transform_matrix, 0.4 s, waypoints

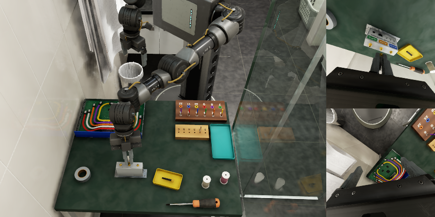R 456 12 235, 0 0 -100, 0 100 0, 110. L 798 307 107, 26 29 -92, -76 65 0, 8. Camera 1111 763 1077, -47 -42 -77, -66 75 0
right matrix: -1.000 0.000 -0.001 0.456 0.000 1.000 0.000 0.012 0.001 0.000 -1.000 0.235; gripper: 0.110
left matrix: -0.601 -0.758 0.255 0.798 -0.699 0.653 0.292 0.307 -0.388 -0.003 -0.922 0.107; gripper: 0.008

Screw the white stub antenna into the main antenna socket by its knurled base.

right matrix: -1.000 0.000 0.000 0.456 0.000 1.000 0.000 0.012 0.000 0.000 -1.000 0.236
left matrix: -0.354 -0.923 0.151 0.778 -0.851 0.385 0.357 0.331 -0.388 -0.003 -0.922 0.102; gripper: 0.000
